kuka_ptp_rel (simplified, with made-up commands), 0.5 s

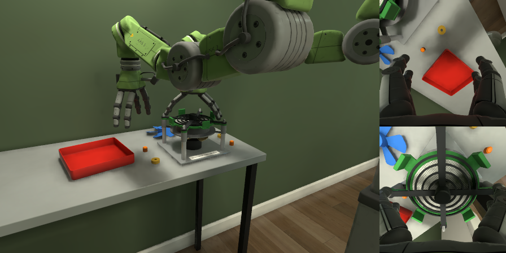R joints -26 7 63 27 138 121 -56, 532 21 949, 0 0 -100, -76 -65 0, 126, tips 18 -98 129, 18 97 132, -18 98 132, -18 -98 132. L joints 6 1 59 49 55 -141 0, 548 245 980, 0 0 -100, -65 76 0, 126, tips 18 74 147, 18 -74 146, -18 -74 147, -18 74 147. Torso joints 797. Base. Camera -171 515 1205, 78 -53 -32, -56 -83 2

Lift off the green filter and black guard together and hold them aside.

R: PTP_REL {A1 0.02, A2 0.28, A3 -2.44, A4 0.54, A5 1.41, A6 -2.49, A7 1.40}
R: SET_thumb({thumb_x 0.0, thumb_y 2.4, thumb_z 2.4})
R: SET_index({index_x 0.0, index_y -2.0, index_z 1.6})
R: SET_middle({middle_x 0.0, middle_y -2.5, middle_z 2.5})
R: SET_ring({ring_x 0.0, ring_y 2.8, ring_z 2.6})
L: PTP_REL {A1 0.00, A2 -0.08, A3 0.06, A4 0.04, A5 0.02, A6 -0.03, A7 0.02}
